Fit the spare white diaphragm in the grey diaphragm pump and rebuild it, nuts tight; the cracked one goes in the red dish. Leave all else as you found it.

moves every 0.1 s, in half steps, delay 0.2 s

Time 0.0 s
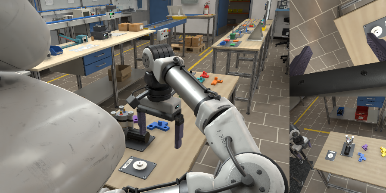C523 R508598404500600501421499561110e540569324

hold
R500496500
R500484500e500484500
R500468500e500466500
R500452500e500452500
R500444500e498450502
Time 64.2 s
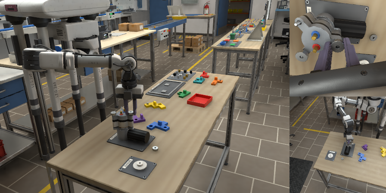C523 R482625500500600500600500509024e392561491

R502500500500370500500
R502500500502370500500e500522496
R502500500502370500500
R502500500502370500500e500522496
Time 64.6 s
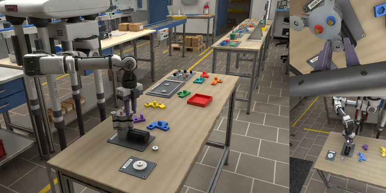C523 R482625500500600500564500577024e392565491

R502500500502370500500
R502500500502370500500e500516498
R502500500502370500500
R502500500502370500500e500518498
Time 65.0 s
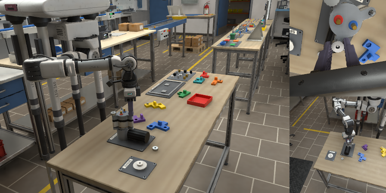C523 R482625500500600500480500598024e392569490

R502500500502372500500
R502500500502372500500e500514498
R502500500502370500500
R502500500502370500500e500510500
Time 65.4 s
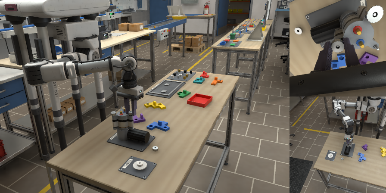C523 R482625500500600500406500535024e392573490

R502500500502370500500
R502500500502370500500e500512498
R502500500502370498500
R502500500502370498500
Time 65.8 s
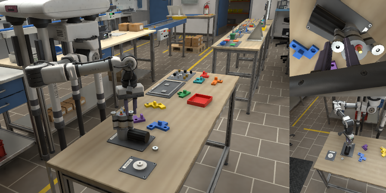C523 R482625500499600500409499458024e393575490

R502500500500380500510e500510498
R502500500500422500507
R502500500500468500500
hold
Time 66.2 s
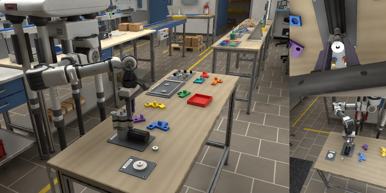C523 R482625500500600500475500403024e393577489

R500500500
hold
R500500500502508500500
R500500500500550498500
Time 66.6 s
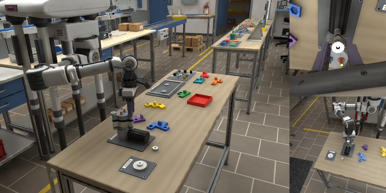C523 R482625500500600499489499401031e393577489

R500500500500596500500e498492500
R500500500498622500500
R500500500498628500500
R500502500498628500500
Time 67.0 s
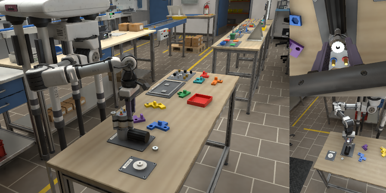C523 R482625500500600500458500409031e393577490

R500500500500628500500e496476502
R500500500498628500500
R498498500498628500500
R500498500498628500500e500486500
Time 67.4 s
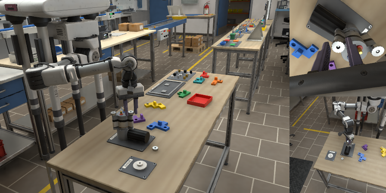C523 R482625500500600500403500476031e393575490

R500500500500628500500e498480502
R500500500498628500500
R500502500498628500500
R500498500498628498500e498482502
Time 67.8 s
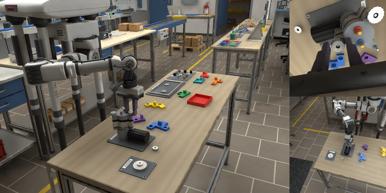C523 R482625500500600500421500561031e392571490

R500500500500628498500
R500500500500628500500e498476502
R500502500500628500500
R502500500498628500500e500478502
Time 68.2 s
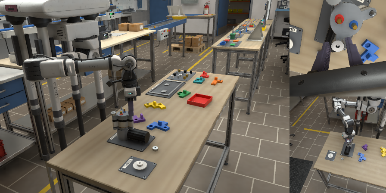C523 R482624500500600500499500600031e392568490

R500500500498628500500e500474504
R500500500498628500500
R500500500500628500500e498478504
R500498500500628498500
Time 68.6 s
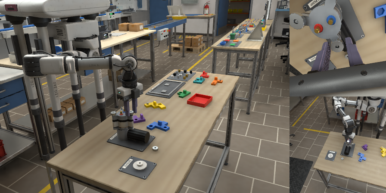C523 R482625500500600500578500563031e392563491

R500498500498628498500e500472506
R500500500498628500500
R500500500500620500489e504472506
R500500500500578500500
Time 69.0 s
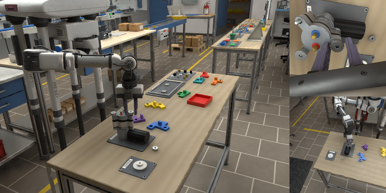C523 R482625500500600500598500479031e392559492

R500500500500532500500
R500500500500506500500
hold
hold
